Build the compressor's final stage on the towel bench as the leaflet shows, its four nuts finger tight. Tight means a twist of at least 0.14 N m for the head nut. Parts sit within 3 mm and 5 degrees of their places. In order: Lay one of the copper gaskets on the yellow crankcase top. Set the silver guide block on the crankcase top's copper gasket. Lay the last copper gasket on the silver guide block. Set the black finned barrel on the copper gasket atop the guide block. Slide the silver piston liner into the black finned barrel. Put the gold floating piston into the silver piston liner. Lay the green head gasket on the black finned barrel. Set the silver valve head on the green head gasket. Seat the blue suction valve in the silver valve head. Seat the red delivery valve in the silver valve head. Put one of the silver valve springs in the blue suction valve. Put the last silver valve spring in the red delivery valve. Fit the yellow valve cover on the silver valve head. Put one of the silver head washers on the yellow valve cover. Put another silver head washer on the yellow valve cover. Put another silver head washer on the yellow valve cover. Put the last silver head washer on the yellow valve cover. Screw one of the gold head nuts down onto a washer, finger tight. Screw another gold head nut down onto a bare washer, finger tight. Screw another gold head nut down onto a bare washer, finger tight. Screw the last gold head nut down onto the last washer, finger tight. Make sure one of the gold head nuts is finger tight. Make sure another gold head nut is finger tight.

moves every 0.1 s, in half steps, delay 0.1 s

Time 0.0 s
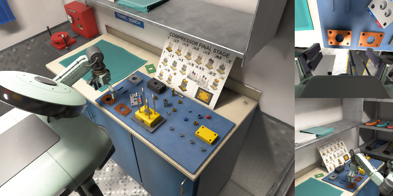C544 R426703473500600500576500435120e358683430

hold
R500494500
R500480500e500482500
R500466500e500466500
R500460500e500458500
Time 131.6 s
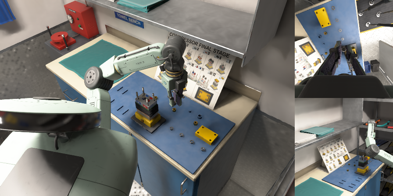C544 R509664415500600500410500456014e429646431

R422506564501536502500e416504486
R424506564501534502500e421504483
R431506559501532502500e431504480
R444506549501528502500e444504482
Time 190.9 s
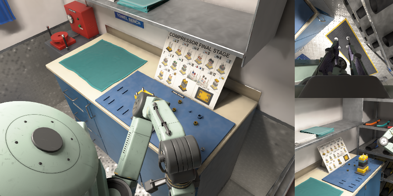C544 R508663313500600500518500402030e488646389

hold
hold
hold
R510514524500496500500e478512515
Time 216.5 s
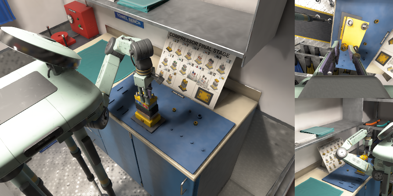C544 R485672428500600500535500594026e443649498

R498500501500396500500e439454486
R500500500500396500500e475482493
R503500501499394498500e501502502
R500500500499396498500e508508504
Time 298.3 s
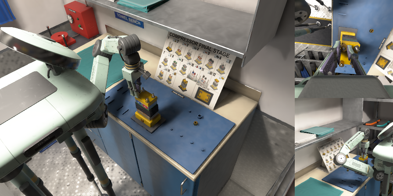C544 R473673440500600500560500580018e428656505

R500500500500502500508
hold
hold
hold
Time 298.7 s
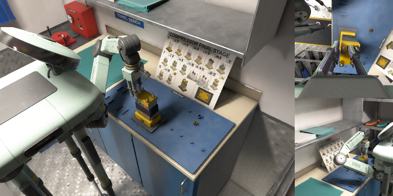C544 R473673440500600500561500579026e428657505

hold
R503478501500498500500e487478492
R504456505500492500500e474458483
R511458515500474500500e465458482
R522474529500456500500e462468485
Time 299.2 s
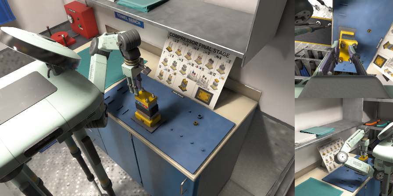C544 R474666441500600500553500585026e423650502

R527488540500442500500e457472484
R530494543500432500500e457472482
R530498541502430499500e459472481
R528504542502430499504
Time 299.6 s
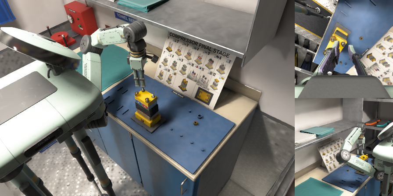C544 R480665450499600499507501600026e415643498

R525510540501432497500e484494495
R524516537501432497500
R521526533500430500500e489502499
R515532529500430500500e494512506
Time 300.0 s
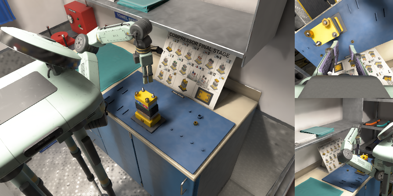C544 R485668458500600499456500590030e411642497

R515540527502430499500e498522515
R514544525502432499500
R512550524500432500500e485512507
R507552523499432498500e488518508
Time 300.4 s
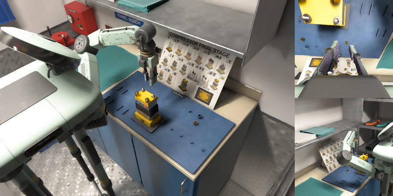C544 R488678464499600500417500556030e410645498

R507556523501430497500e492526513
R509556522502432499504e493522513
R511556522500432500500e498524513
R510558524500430500500e496528514
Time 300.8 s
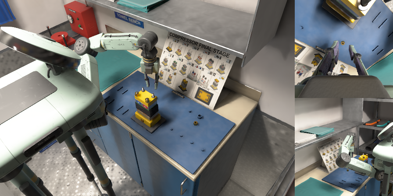C544 R490691469500600500400500506033e409650501

R510560524500432500500e494518508
R511554522500436500497e497524511
R508544520500446500500e499524511
R507532515502462499500
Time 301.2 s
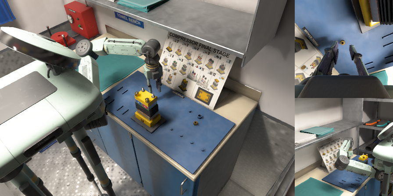C544 R492703474499600499409499459031e408656504

R502518508502478499500
R501504502
hold
hold
hold
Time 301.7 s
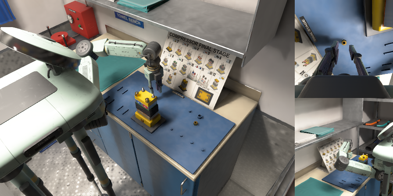C544 R493705475500600500413500450031e408656504

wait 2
R500518500500488500500
R500538500500478500500e499524511
R500544500499482498500e503544518
R500540500499490498500e502536514
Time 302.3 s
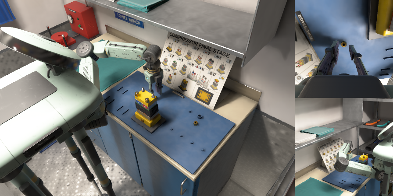C544 R493711475500600500419500441031e408660506

R500532500
R500524500
R500514500
hold
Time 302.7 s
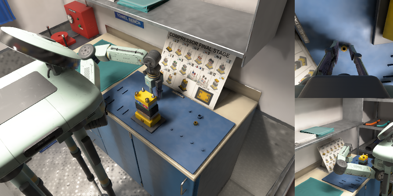C544 R493717475500600500420500440031e408664507

hold
R500500500500500500478
hold
hold
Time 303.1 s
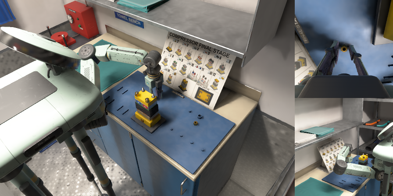C544 R493717475500600500420500440024e408664507

hold
hold
hold
hold
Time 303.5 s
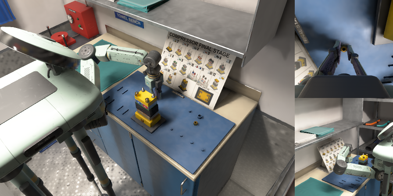C544 R493717475500600500420500440018e408664507

hold
R499470496500494500500
R500442492500484500500
R502432480501464502500
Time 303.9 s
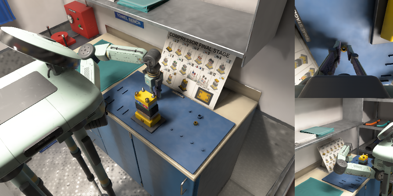C544 R493710474501600500424501435017e408661506

R506432471501444502500e517460486
R504432467500434500500e517464486
R504438465498434501500e518472490
R504440465498434501500e525478492
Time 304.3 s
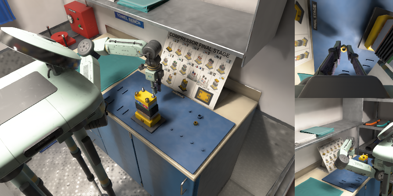C544 R493696467500600500461500408017e412652503

R504442467500434500500e525480492
R504442465500432500500e527480492
R504444465498432501500e529480491
R504446465498432501500e525476486
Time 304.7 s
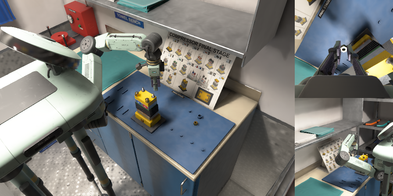C544 R494683460500600500511500401017e418648501

R504448465500434500500e527480487
R501452464500434500500e533486492
R501454462500434500500e530482489
R498460461498434501500e530486489
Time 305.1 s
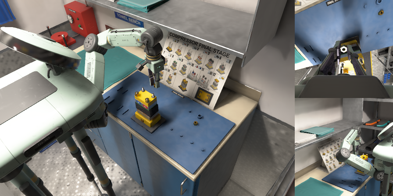C544 R495672452500600500558500418017e424643498

R495464458498432501500e526484488
R492470454500432500500e524484488
R490478455500436500500e529492491
R491488463500450500500e526500496
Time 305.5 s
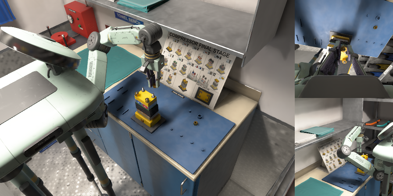C544 R493665442501600500590500456017e430640495

R492494473498462501500e520500498
R495498485498480501500e510500499
R498500494e504500499
Re502500499
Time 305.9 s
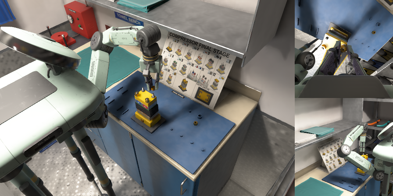C544 R492664438500600500596500472017e432640495

hold
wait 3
R497510490
R495518483
R496518487
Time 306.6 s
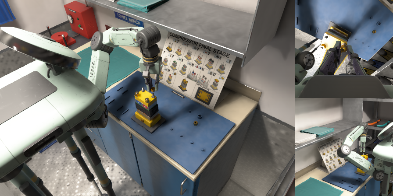C544 R492666436500600500596500472017e432640495

R498516494
R500514500
R501512502
hold
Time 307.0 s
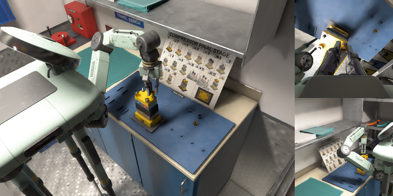C544 R491670436500600500596500472017e432642496

hold
hold
R498504501
R500508500
R500510500
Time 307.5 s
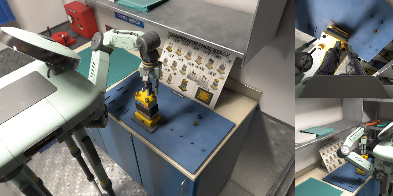C544 R491670436500600500596500472017e432642496

R499510498500506500500
R499506498500546500500
R500502500500588500500
R500502500500608500500
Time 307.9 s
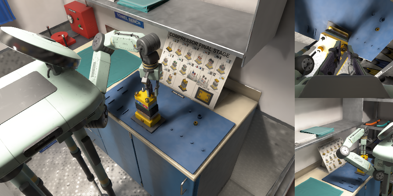C544 R491672436500600500587500450017e439649499

R499502498500610500500e551546509
R499502498501612502500e522520504
R499502498500612500500e504504501
R498502501500612500500e500502500
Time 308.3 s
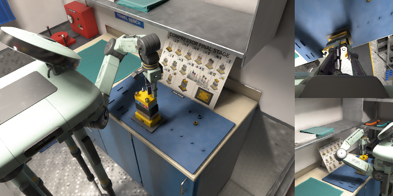C544 R492672436500600500522500403017e446654500

R498502501500610500500e500500500
R498502501500610500500e500500500
R498502501500612500500e500500500
R498502501500610500500e500502500
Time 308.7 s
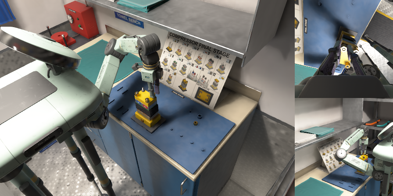C544 R491672435500600500442500418017e446655500

R498502501500610500500e498500501
R499502503502608499500e498500501
R499502503502612499500e498500501
R499502503500610500500e498500501
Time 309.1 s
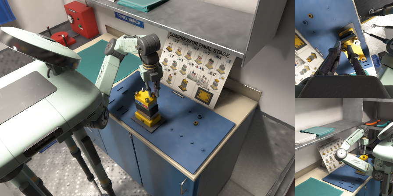C544 R491672435500600500401500488017e446655500

R499502503500612500500e496500501
R499502503500608500500e498500501
R499502503500608500500e498500501
R501502502502608499500e498500501
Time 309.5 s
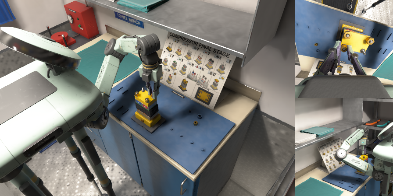C544 R491672435500600500425500566017e446655500

R501502502500600500500e498500501
R501502502500564500500e498502501
R501502502500524500515
R501502502500504500508
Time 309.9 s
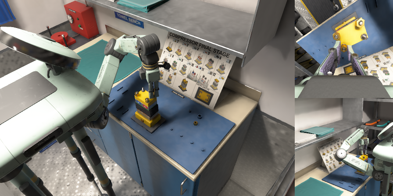C544 R491672436500600500475500597017e446655500

hold
hold
R500500500500492500500
R500500500500454500500e465468494
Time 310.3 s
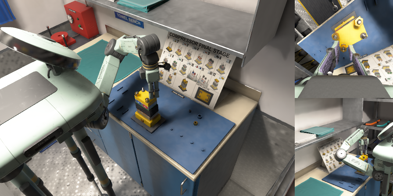C544 R491672436500600500474500597026e445655500

R500500500500412500500
R500498500500392500500
R500498500500390500500e458460486
R500500500500392500500e484486495
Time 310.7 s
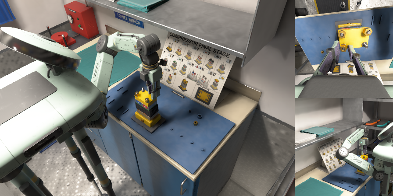C544 R491672436500600500421500561026e434644497

R500502500500390500500e496498499
R500500500500390500500e498500501
R500498500500392500500e498498501
R500500500500390500500e498498501
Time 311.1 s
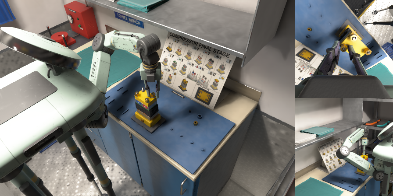C544 R491672436500600500402500482026e433643497

R500500500500392500500e499498498
R500500500500390500500e499500498
R502500499500392500500e499498498
R500500500500392500500e509506503
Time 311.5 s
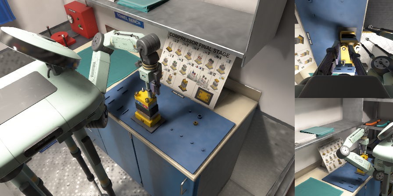C544 R491672436500600500448500415026e433643497

R500500500500392500500e510510505
R500500500500392500500e503504501
R500500500500392500500e499498498
R500500500500390500500e497498499
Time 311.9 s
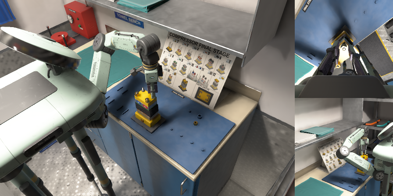C544 R491672436500600500527500404026e434644497

R501500502500390500500e497498499
R501500502500390500500e500500500
R500500500500398500500e497498499
R500500500500438500500e497498499
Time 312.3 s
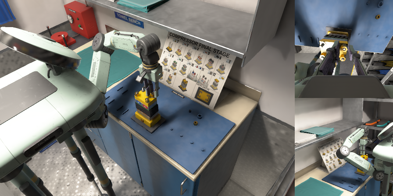C544 R491672436500600500590500456026e433643497

R500500500500480500500
hold
hold
R500500500500502500483
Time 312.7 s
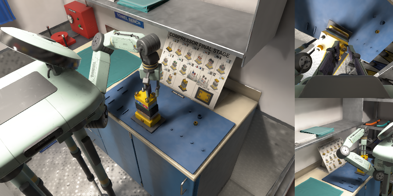C544 R491672436500600500596500473026e433643497

hold
R500500500500500500500
hold
hold
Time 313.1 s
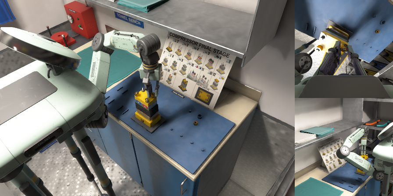C544 R491672436500600500596500472018e433643497

hold
hold
hold
R500500500500546500500
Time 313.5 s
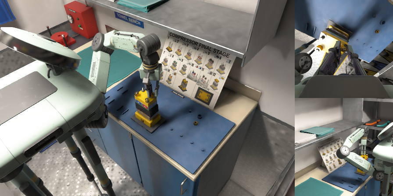C544 R491672436500600500596500472017e433643497

R499500498500592500500
R500500500500608500500e557552516
R498500501500612500500e530528508
R498500501500610500500e509508501
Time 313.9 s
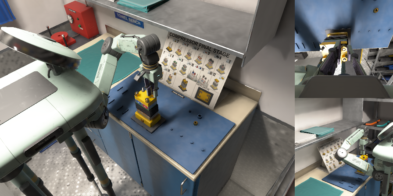C544 R491672436501600500550500414017e443653500

R498500501501608502500e502500499
R498500501501612502500e502500499
R498500501500610500500e502502499
R498500501500608500500e502502499
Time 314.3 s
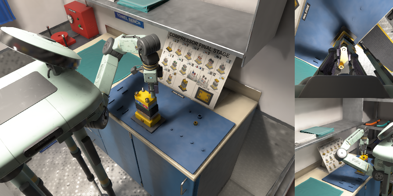C544 R491672436500600500470500405017e444653500

R499500503501610502500e511508501
R499500503500610500500e513512502
R499500503500610500500e507508502
R499500503502610499500e502500499
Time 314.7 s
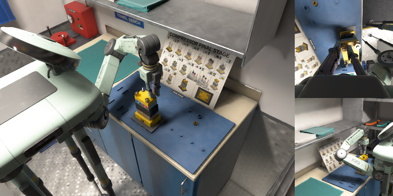C544 R491672435500600499409500459017e446655500

R499500503502608499500e500500500
R499500503500608500500e498500501
R499500503500610500500e498500501
R501500502502612499500e498498501
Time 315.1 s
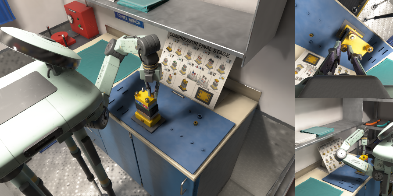C544 R491672435500600499408500540017e446655501

R501500504502608499500e498498501
R501500502500610500500e498500501
R501500502500602500500e498500501
R501500502500564500500e498500501
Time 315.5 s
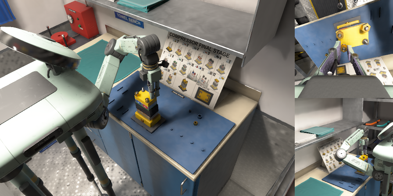C544 R491672436500600500465500594017e446655500

R503500501500522500514
R503500501500502500508
hold
R500500500
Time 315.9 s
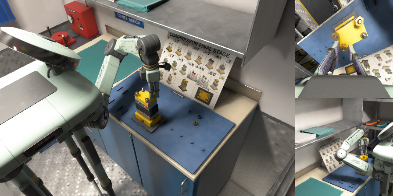C544 R491672436500600500475500597026e446655500

R500500500500492500500
R500500500500454500500e467470496
R500500500500412500500
R498500501500394500500
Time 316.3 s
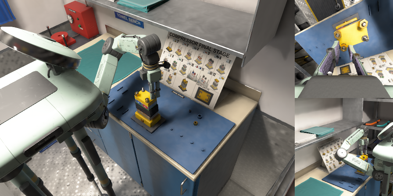C544 R491672436500600500444500583026e439649499

R500500500500390500500e455462485
R500500500500390500500e483484493
R500498500500390500500e496496499
R500500500500392500500e498500501
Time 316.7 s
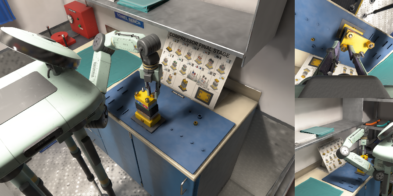C544 R491672436500600500401500513026e434644497

R500500500500392500500e498500501
R500500500500390500500e497498499
R500500500500390500500e497498499
R500500500500392500500e500500500
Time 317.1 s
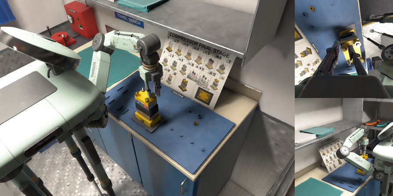C544 R491672436500600500424500435026e433643497

R500500500500392500500e500500500
R500500500500388500500e499498498
R500500500500390500500e499498498
R500500500500392500500e509508503
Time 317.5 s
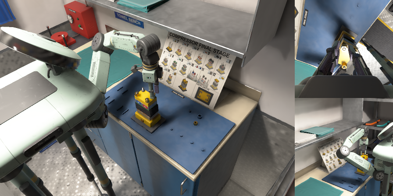C544 R491672436500600500496500400026e433643497

R500500500500390500500e509508503
R500500500500390500500e504502501
R500500500500390500500e500500500
R500500500500390500500e497498499
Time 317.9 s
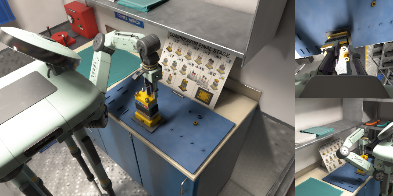C544 R491672436500600500571500430026e434644497

R500500500500396500500e496496499
R500500500500438500500e498498501
hold
hold
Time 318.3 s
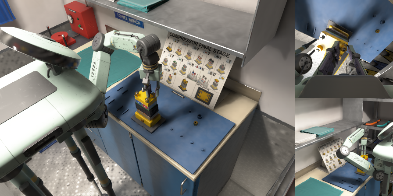C544 R491672436500600500596500473026e433643497

hold
R500500500500500500483
hold
hold
hold
